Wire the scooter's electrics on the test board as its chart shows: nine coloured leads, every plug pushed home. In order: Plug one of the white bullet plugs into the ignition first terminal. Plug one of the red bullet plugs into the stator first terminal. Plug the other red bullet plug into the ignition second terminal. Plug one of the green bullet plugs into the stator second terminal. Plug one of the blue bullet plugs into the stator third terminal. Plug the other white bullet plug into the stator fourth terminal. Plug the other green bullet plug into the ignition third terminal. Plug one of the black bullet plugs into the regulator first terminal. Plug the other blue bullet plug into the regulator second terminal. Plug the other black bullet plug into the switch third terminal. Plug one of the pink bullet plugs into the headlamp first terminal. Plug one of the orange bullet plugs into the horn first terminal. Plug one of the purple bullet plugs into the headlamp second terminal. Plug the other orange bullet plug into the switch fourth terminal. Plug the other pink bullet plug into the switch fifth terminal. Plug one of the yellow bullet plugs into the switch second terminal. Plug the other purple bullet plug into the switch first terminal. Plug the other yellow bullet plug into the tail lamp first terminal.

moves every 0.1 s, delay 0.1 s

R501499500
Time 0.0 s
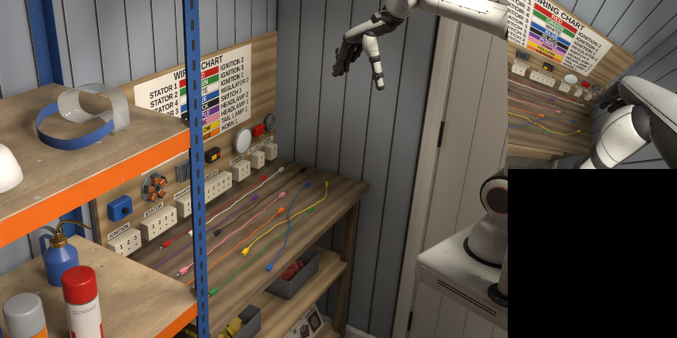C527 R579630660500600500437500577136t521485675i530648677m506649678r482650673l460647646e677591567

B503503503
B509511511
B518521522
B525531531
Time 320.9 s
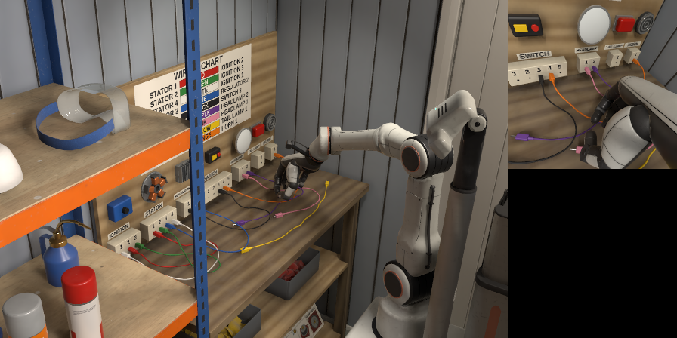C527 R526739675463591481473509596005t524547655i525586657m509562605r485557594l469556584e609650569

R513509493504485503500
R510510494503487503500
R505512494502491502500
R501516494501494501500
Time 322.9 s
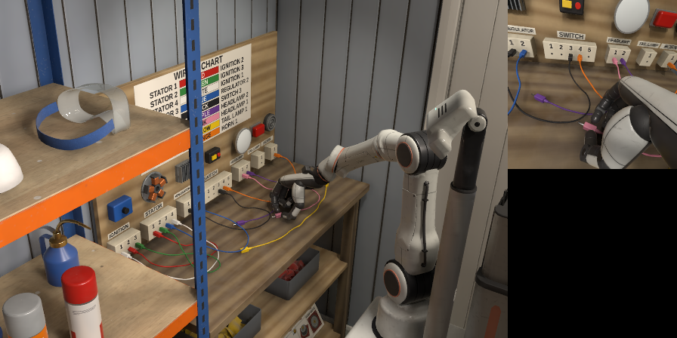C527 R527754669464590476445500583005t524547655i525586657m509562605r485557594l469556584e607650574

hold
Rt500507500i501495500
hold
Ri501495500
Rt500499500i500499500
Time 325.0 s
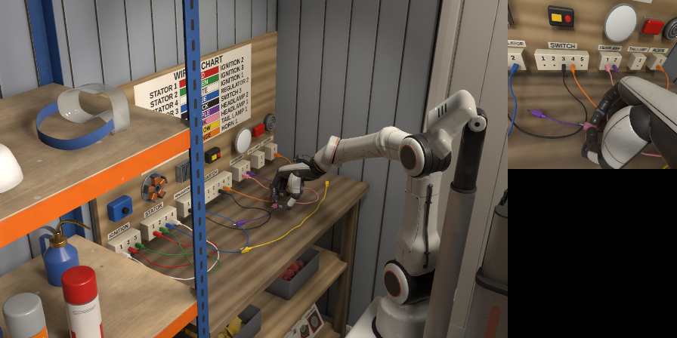C527 R524745671463590478456504590000t524554654i526581656m509563589r486560580l469560573e609650570

R487489508497517498500
R487492509496517499500
R486492510496517499500
R484494511496519499500
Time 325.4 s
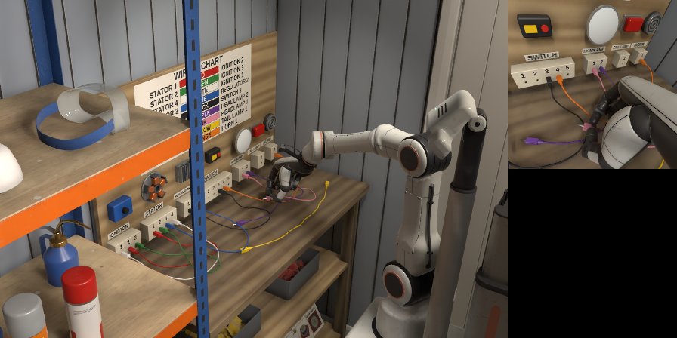C527 R518741675460590483480510597000t524554654i527581657m509564589r485561579l468559572e608650570

R482494511495521500500
R481495512495522500500
R480495514495524501500
R478497515495524501500
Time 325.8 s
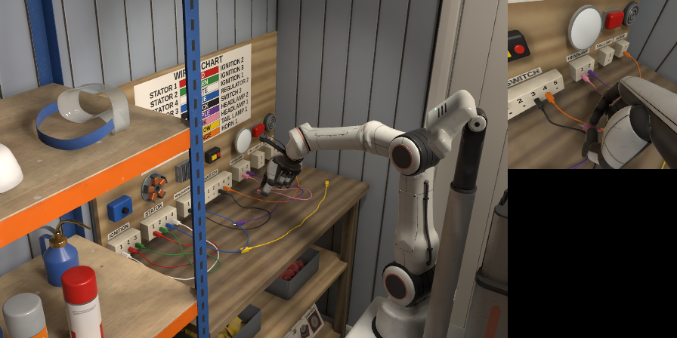C527 R510738680456589489510518598000t524554654i527581657m509564589r485561580l468559572e603651576

R477500515494523502500
R477503514495521502500
R479505514496519502500
R481507512498513502500
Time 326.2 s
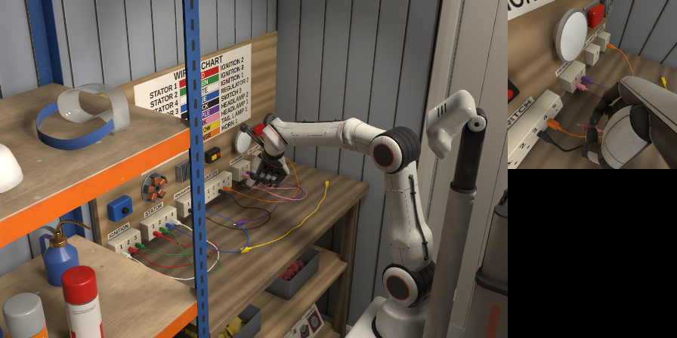C527 R500738687451587498543526587000t524554654i527581657m509564589r485561580l468559572e592654585

R483510511499506501500
R488508508
R495504504
R500499500501500501500
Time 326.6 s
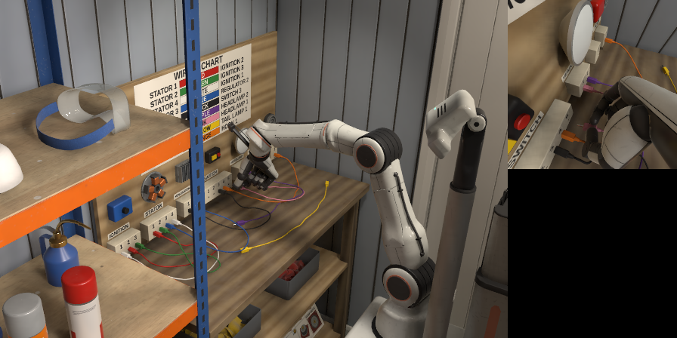C527 R492742692450587501553529580000t524554654i527581657m509564589r485561580l468559572e584658591

hold
hold
hold
R500499500500502501500
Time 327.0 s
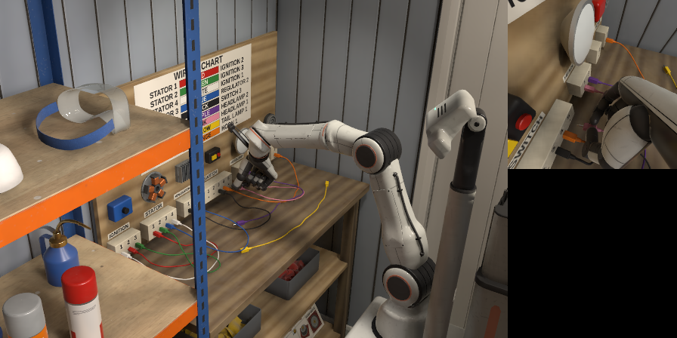C527 R492742692450586502553529580000t524554654i527581657m509564589r485561580l468559572e584658591

R499499501501505502500
R497499502502506502500
R496499502501505502500
R496499502501504501500
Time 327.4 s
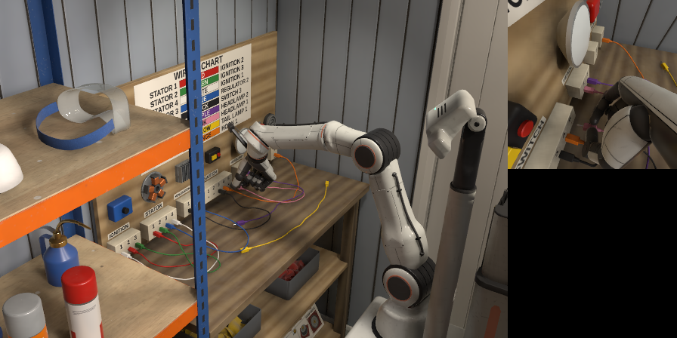C527 R491742693448585507557529577000t524554654i527581657m509564589r485561580l468559572e584658591

R497499502501503501500
R497500502
R497500502t505520490
R497499502
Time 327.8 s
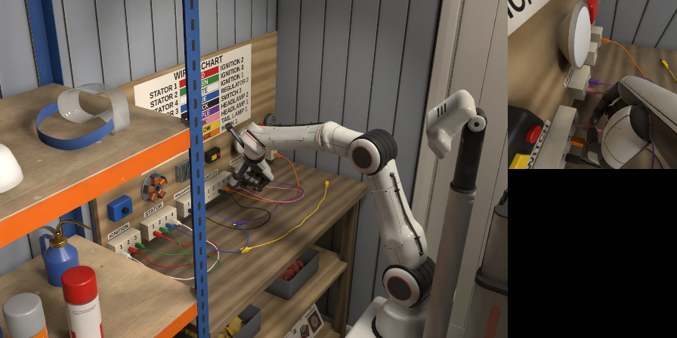C527 R489742695447584509559529575000t524554654i527581657m509564589r485561580l468559572e582659592

R498498502
hold
R499498501
hold
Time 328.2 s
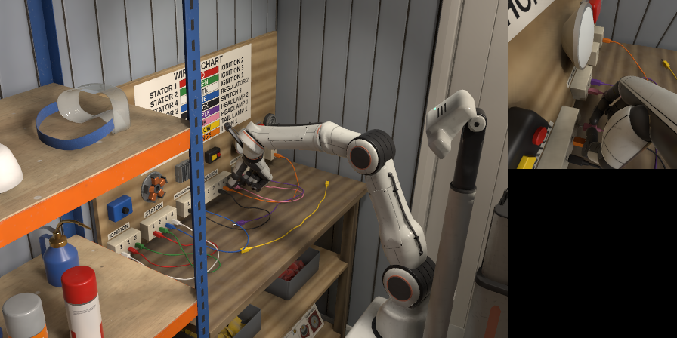C527 R488742695447585509559529575000t524554654i527581657m509564589r485561580l468559572e581659593

hold
hold
hold
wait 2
R500499500
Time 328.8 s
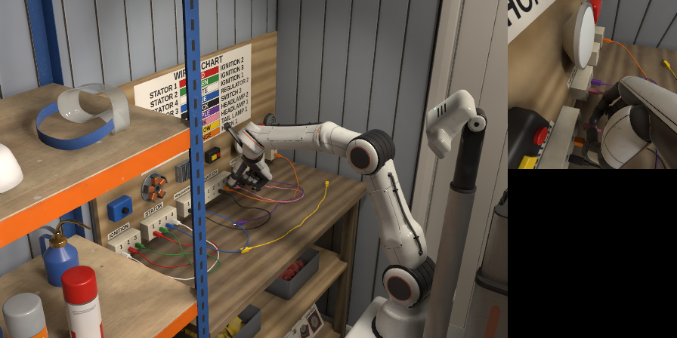C527 R488742695447584509559529575000t524554654i527581657m509564589r485561580l468559572e581659593

R499499501
R498499501
R499499501
hold
hold
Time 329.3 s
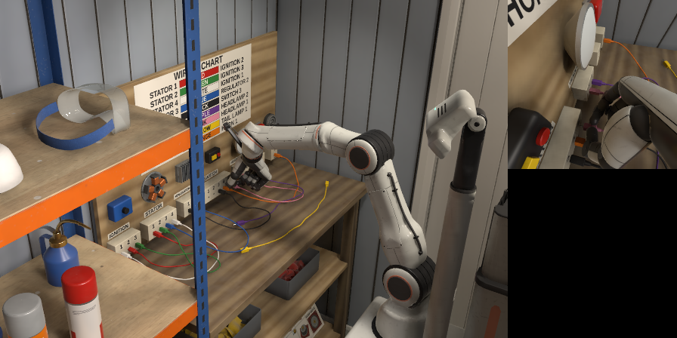C527 R487742696447584509559529575000t524554654i527581657m509564589r485561580l468559572e581660594

R499499501
R497499502
R495499503
R495499503
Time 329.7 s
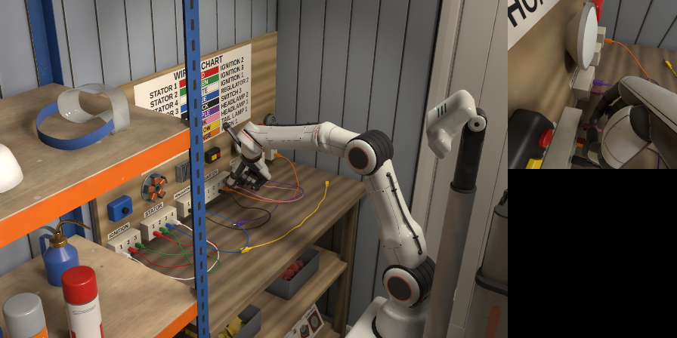C527 R487742696447585509559529575000t524554654i527581657m509564589r485561580l468559572e580660594

R493499504
R492500505
R494500504
Rt504519490
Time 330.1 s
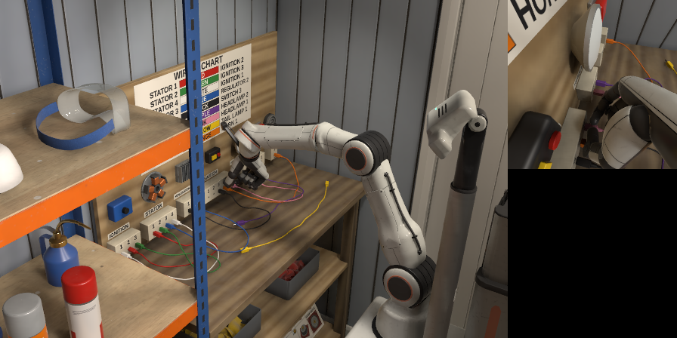C527 R485742697447584509560529575000t522554654i527581657m509564589r485561580l468559572e578661595

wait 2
R498500501
R500500500
R501500499
R502500498
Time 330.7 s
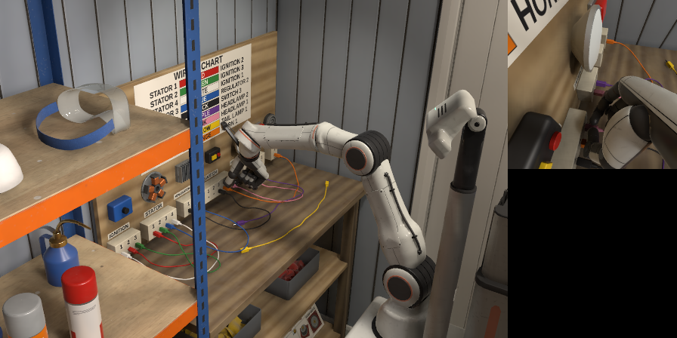C527 R485742697447584509560529575000t522554654i527581657m509564589r485561580l468559572e579661595

R502500498
hold
hold
Rt503510495i501489494
Rt500500499i500499500
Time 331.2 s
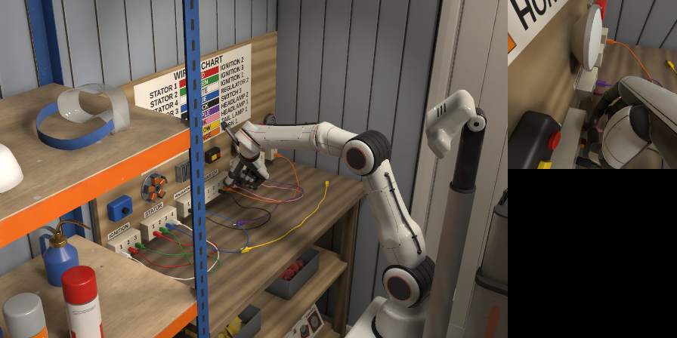C527 R485742697447584509559529575000t522554654i527581657m509564589r485561580l468559572e579661595

Rt500499500i500501500
Rt499498500i500502500
Rt500498500i500503500
Rt500497500i500503500
Rt501493500i499506499m500499506r500498505l501498503
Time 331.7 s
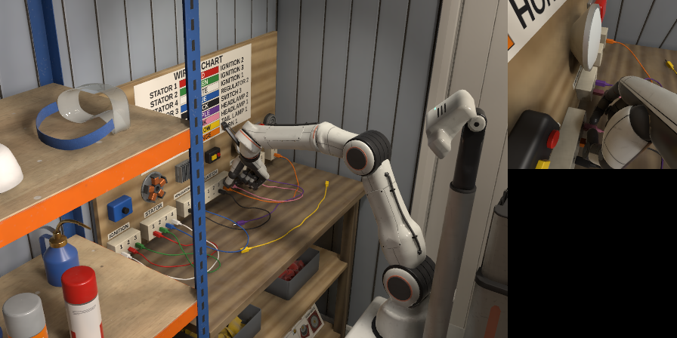C527 R486742697447584509559529575000t522552654i527583657m509564589r485561580l468559572e579661595

Rt502493500i499504499m500499508l500498504
Rt502493501m500499508r500498510l501497508
Rt502494501i499500500m499500509r500499507l501499505
Rt502494502m499499508r500500505
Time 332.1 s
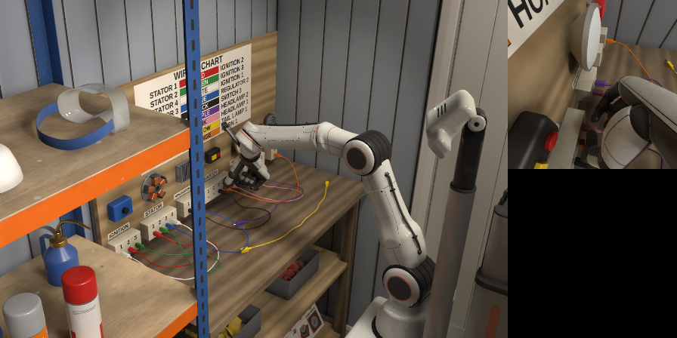C527 R486742697447584509559529575006t524548653i526588656m509563596r486559585l469557577e579661595

Rt501494502m500499506r500500503l501500502
Rm500500503r500500503l500500502
Rt500499501l500500502
Rt500500501r500499502l500500502
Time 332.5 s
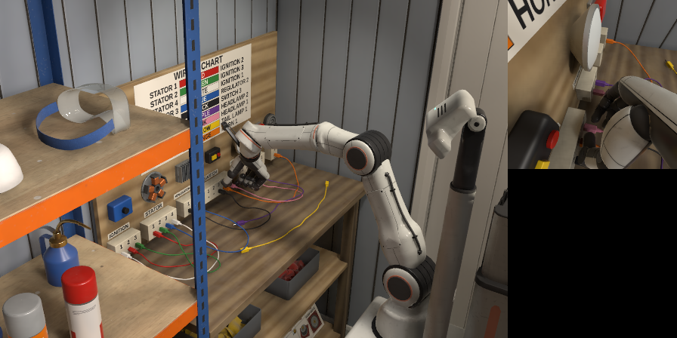C527 R486742697447584509559529575011t525543655i525588657m509561604r486558591l469556582e579661595

R505496496t499503499i500498499l501499502
R513489491t500507498i501495498m500500498r500500499l501500500
R521481483501495499500t500511496i501491496m500500495r500500496l501501496
R524477474502487498500t501512495i502489495l501501496
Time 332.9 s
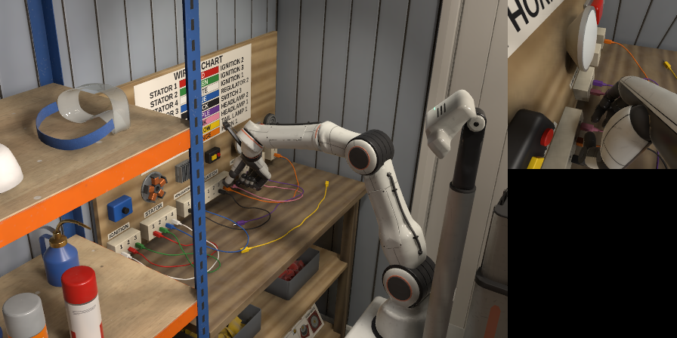C527 R488740695447584509559529575008t525545654i525587656m509562604r486557593l469556584e581659593

R523479465503480498500t499498502i499503502m500500503r500499502l500500502
R519483459504475497500m500500503r500500503l500498504
R515489456504474497500m500500503r500500503
R512492454504473498500m500500502r500500501l501500502
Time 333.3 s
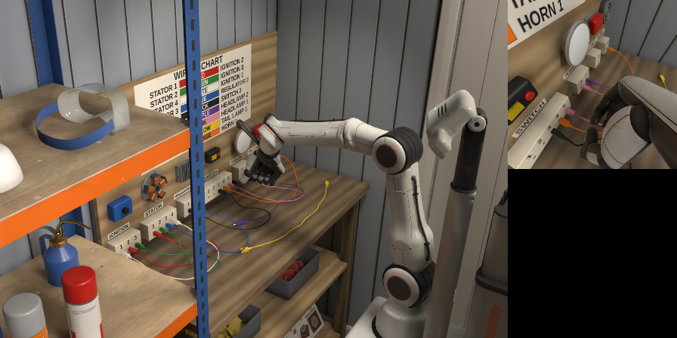C527 R497732681449586499537523590002t525550654i526584656m509562604r486557593l469556583e597652579

R510496454504473499500t500499500
R509499454504473500500
R508503454504473500500
R506506455504473501500
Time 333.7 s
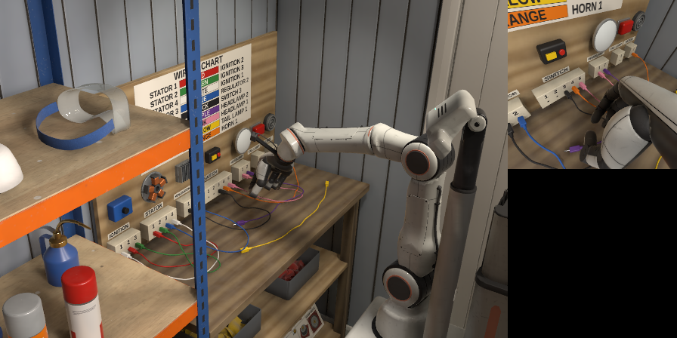C527 R503730660454588486499515599006t524547655i525587657m509561605r486557594l470556585e611650566

R505509455504473502500
R505511458503475502500
R504513461502476502500
R503515464502476503500
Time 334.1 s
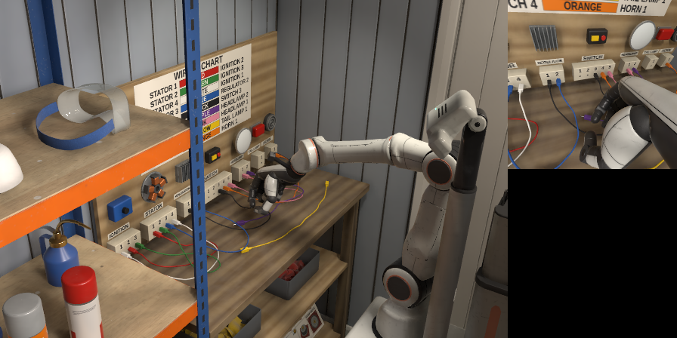C527 R506734640460589476461507592006t524547655i525587657m509561605r486557594l470556585e620651556

R501517467502478504500
R500517474501482504500
R499518480500487503500
R498519485499493501500
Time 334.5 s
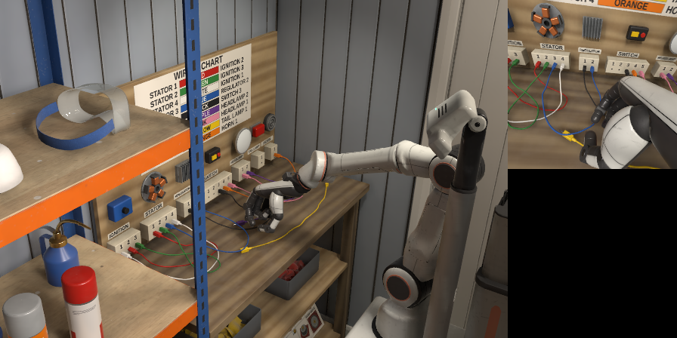C527 R507741626466589469434501575006t524547655i525587657m509561605r486557594l470556585e622652554

R498516489499497500500
R498508495499499501500
hold
hold
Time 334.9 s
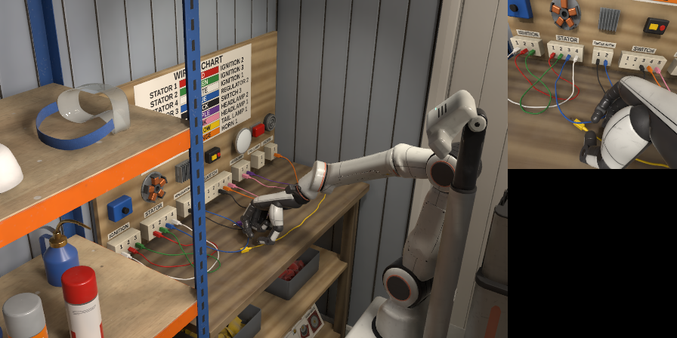C527 R506748621467588467429500570006t524547655i525587657m509561605r486557594l470556585e621651555

hold
R496499499500496500500t500499500i500501500
R491500497500493500500
R489502496500492500500
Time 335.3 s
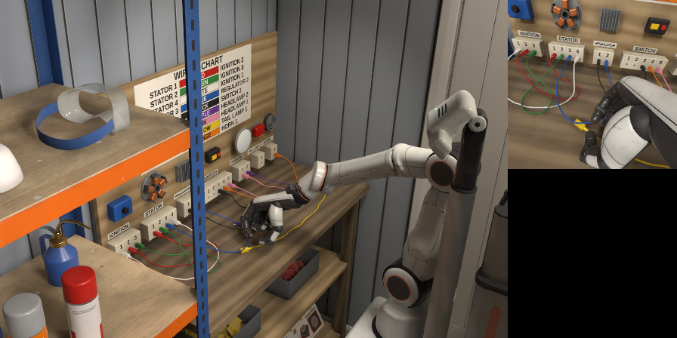C527 R505747621467588466427500569006t524547655i525587657m509561605r486557594l470556585e620651556

R489502495500491500500t500499500
R490503495499491500500
R491504497500492501500
R493507498500494501500
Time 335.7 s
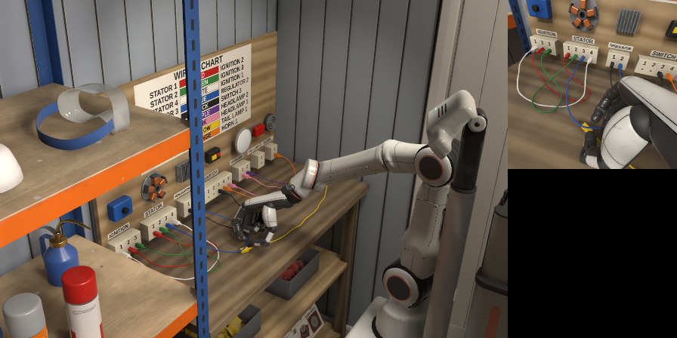C527 R501749618473588462419501558008t524546655i525588657m509562606r486557594l470556585e615650562

R496509498
R499509498499499500500
R500507499
R500504501
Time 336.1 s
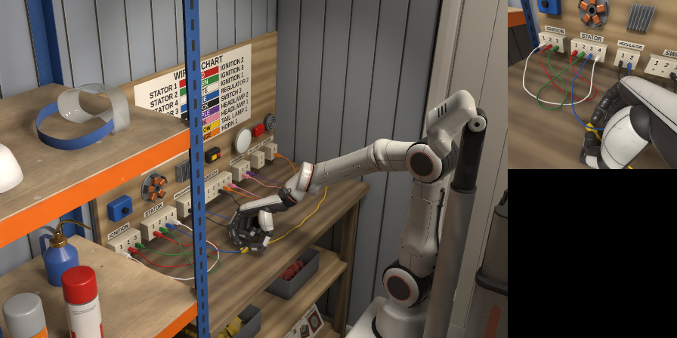C527 R499753617475588460415501553008t524545655i525588657m509562606r486557594l470556585e611650565

R501503500
hold
hold
hold
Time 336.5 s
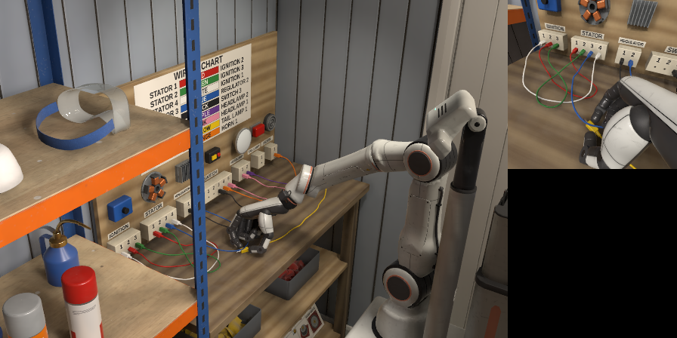C527 R499754617475588460415501553008t524545655i525588657m509562606r486557594l470556585e611650566

Rt500505500i500495500
hold
Rt500505500i501495500
Rt500503500i501494500
Rt500498500i500498500
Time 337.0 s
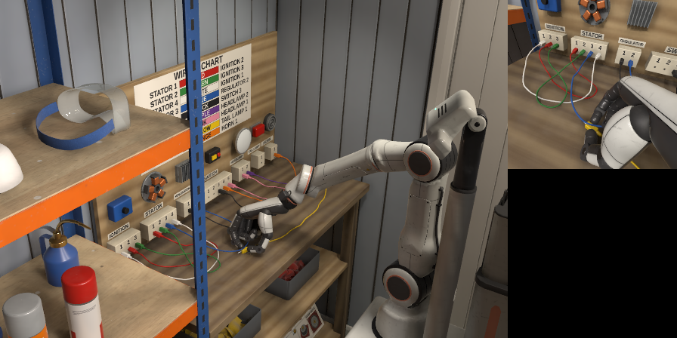C527 R499754617475588460415501553001t524550655i525584657m509561605r486557594l470556585e611650566

Rt500502498i500496498m500500499r500500499l500500499
Rt501507497i501492496m500500496r500500496l500500496
Rt501511496i502490495m500499495l501500496
Rm500500495r500500496l501501496
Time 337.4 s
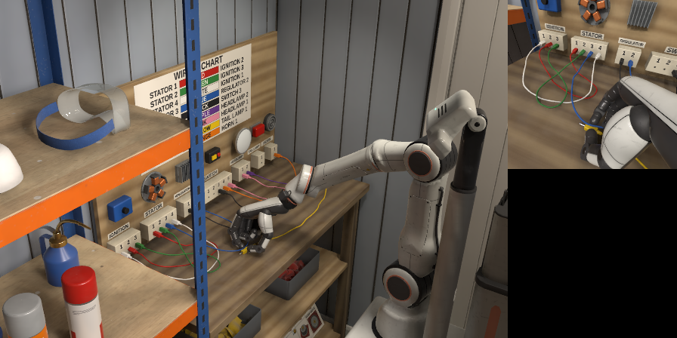C527 R499754617475588460415501553000t524551654i526580656m509561604r486557593l470556584e611650566

Rt501509496i502491495m500500495r500500496l501501496
Rm500500495r500500496
Rt501509496m500500496r500501496l500501497
Rm500500496r500501496l500501497
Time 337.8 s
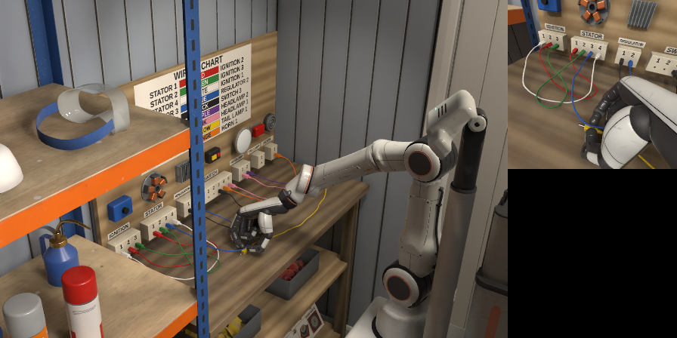C527 R499754617475588460415501553000t525552654i526580656m509561597r486557587l470557578e611650566

R500494501t502515493i503486492m500500496r500501496l500501497
R500483503501501501500t503520490i504481489m500501496r500501497l500501497
R499474508502506502500i503480488m500501497r499501497l500501497
R498470514503514503500t503520490m500502498r499502498
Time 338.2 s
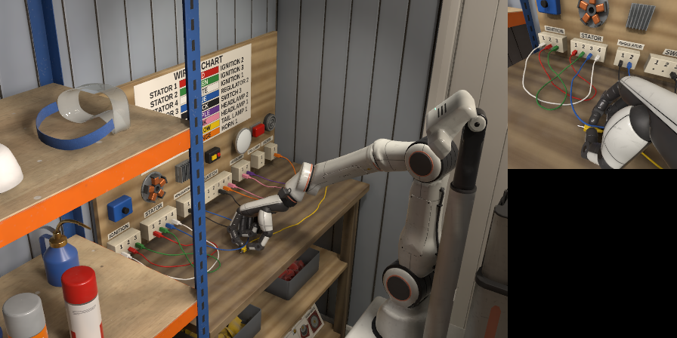C527 R499751618474588460416500554000t524552654i527580657m509562592r486558583l469558575e612650565

R497474517504518503500t503521489i504479488m500502498
R497479520505520503500r500502499
R497483521505519503500
R498487518504517502500t503522488i503478486r500502499
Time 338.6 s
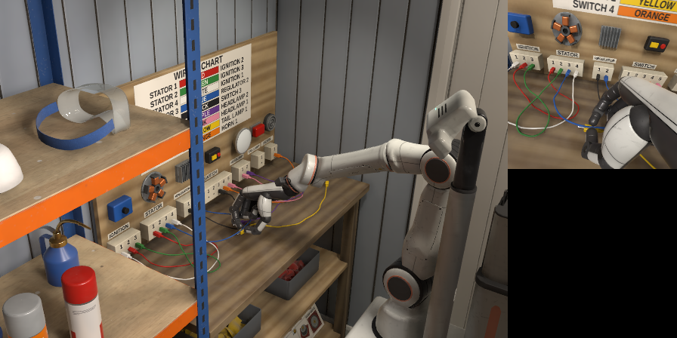C527 R497740626462588473432493573000t524553654i527579657m509564589r486559580l469559573e619651558

R498490516504514502500
R498493514504512501500
R498495512504510501500
R498496511504509501500
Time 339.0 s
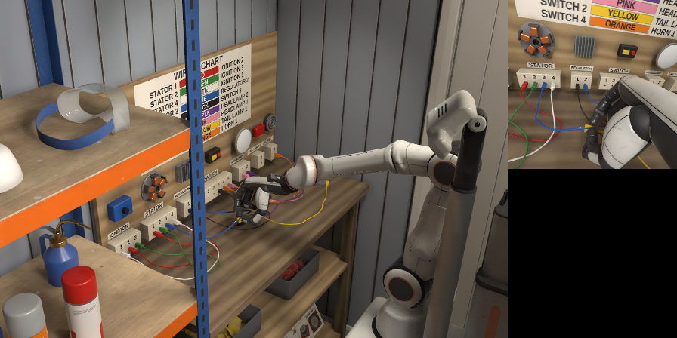C527 R495735633455588486449488585000t523553655i526579658m509564589r486561580l469559573e622651557

R499497510503508501500
R499497510502508500500
R498497510503508500500
R498497511503509501500
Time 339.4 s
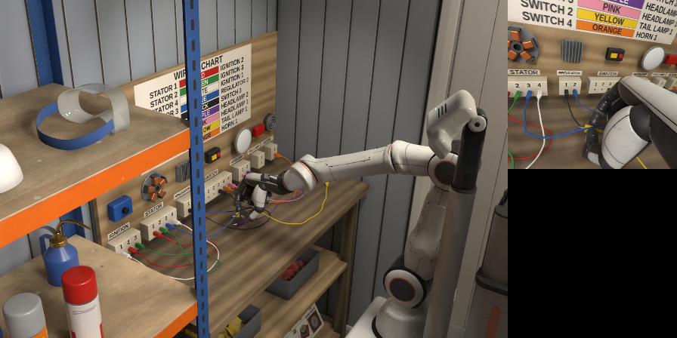C527 R494734638453588495461484590000t523553655i526579658m509564589r486561580l469559573e622651558

R499497512503510501500
R498497514503512500500
R497497517504513500500
R496497522506517501500
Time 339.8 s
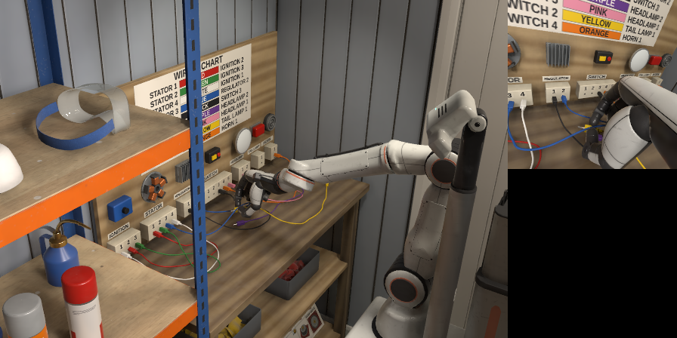C527 R493733644452588506474480595000t523553655i526579658m509564589r486561580l469559573e620651560

R494498527507522501500
R492500530508525500500
R491503531508525499500
R490506530508525499500
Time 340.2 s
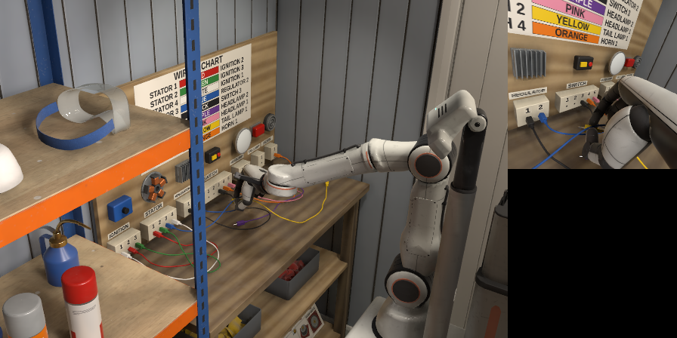C527 R490732656456586527504471596000t523553655i526579658m509564589r486561580l469559573e609650567

R489510530508525498500
R487513527507523498500
R487515522505519498500
R488516517504513498500
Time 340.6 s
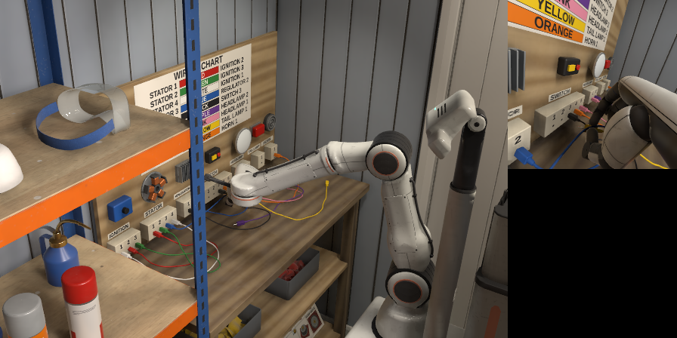C527 R486735670472582549535461585000t523553655i526579658m509564589r486561580l469559573e585654576

R489516514502507499500
R492511510
hold
hold
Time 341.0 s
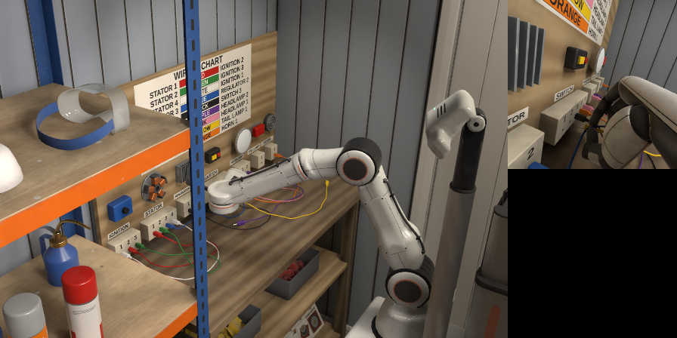C527 R481742676480581555545458579000t523553655i526579658m509564589r486561580l469559573e571660581

hold
hold
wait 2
R502499501
hold
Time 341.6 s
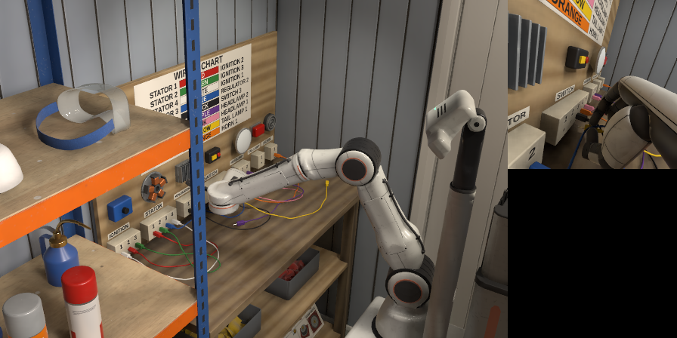C527 R481742676480581555545458579000t523553655i526579658m509564589r486561580l469559573e571660581

hold
hold
R500499500501502501500
R498499501502506502500
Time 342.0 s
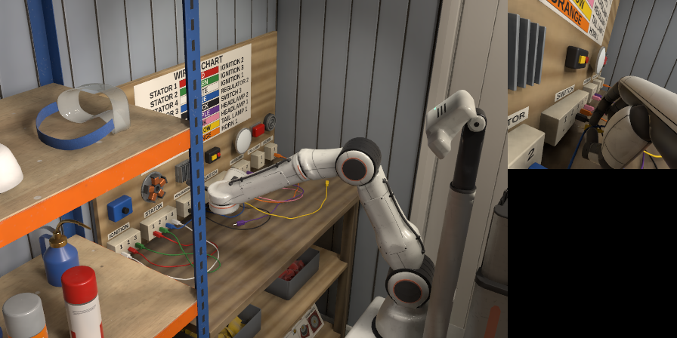C527 R481742677480581555546458578000t523553655i526579658m509564589r486561580l469559573e571660581

R497500501502508503500
R497500502502508503500
R497499502502507503500
R496499502
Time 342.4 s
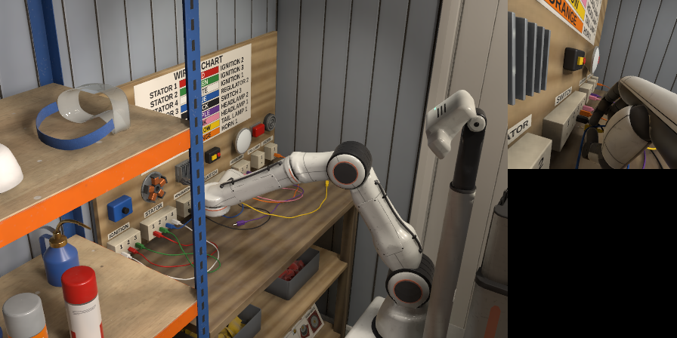C527 R480742677483579559556458572000t523553655i526579658m509564589r486561580l469559573e566663582

R497500503501502500500
R497499503
R497499503
R498498502
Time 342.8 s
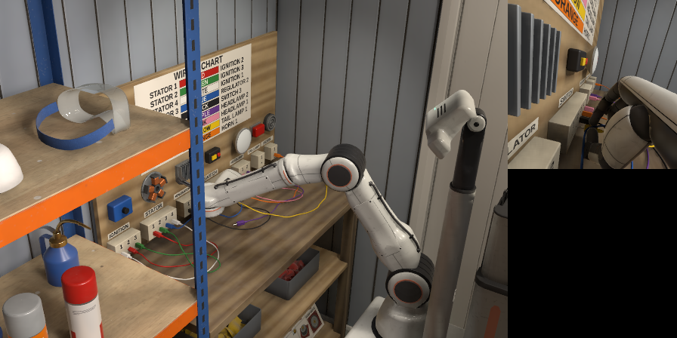C527 R478742678484578561558457569000t523553655i526579658m509564589r486561580l469559573e563666583

R499499502
hold
R500499501
hold
hold
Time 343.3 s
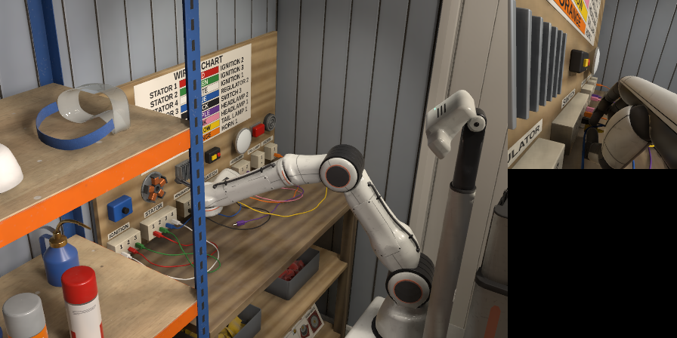C527 R477742679484578561558457569000t523553655i526579658m509564589r486561580l469559573e562666584

hold
R500499501
R499499502
R499500502
hold
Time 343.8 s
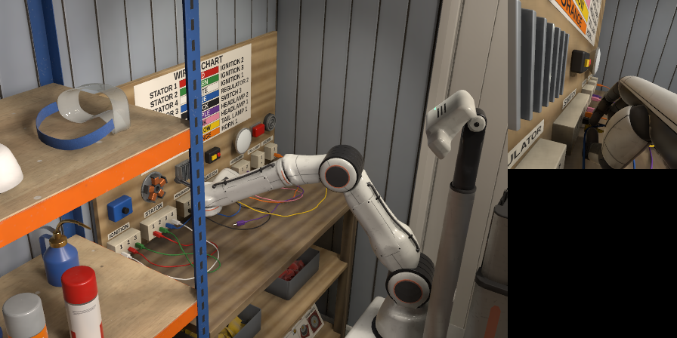C527 R476742679484578561558457569000t523553655i526579658m509564589r486561580l469559573e562667584

hold
R499499502
R497499503
R496500504
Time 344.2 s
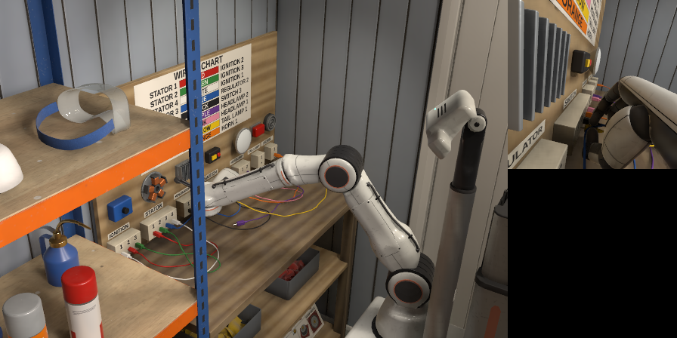C527 R476742680484578561558457569000t523553655i526579658m509564589r486561580l469559573e561667584

R495500504
R494500506
R493500506
R494500506
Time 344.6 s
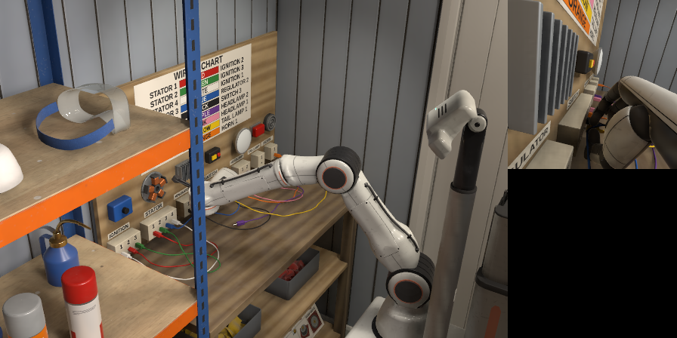C527 R475742680484578561558457569000t519553654i526580658m509564589r486561580l469559573e560668584

hold
hold
hold
hold
hold
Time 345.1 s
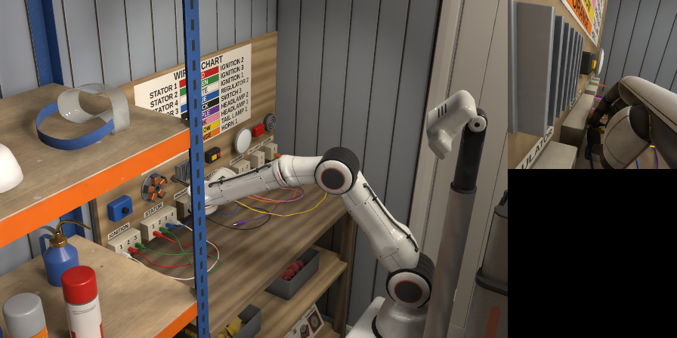C527 R474742681484578561558457569000t519553654i526579658m509564589r486561580l469559573e559669585

hold
hold
R497501504
R496501505
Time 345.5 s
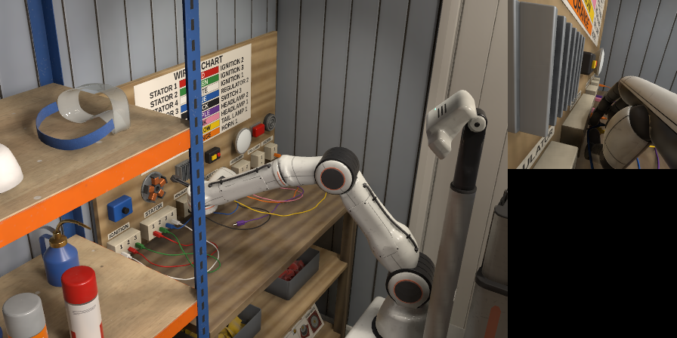C527 R473742681484578561558457569000t519553654i526579657m509564589r486561580l469559573e559669585

R496500505
hold
hold
R495501506
R494501507
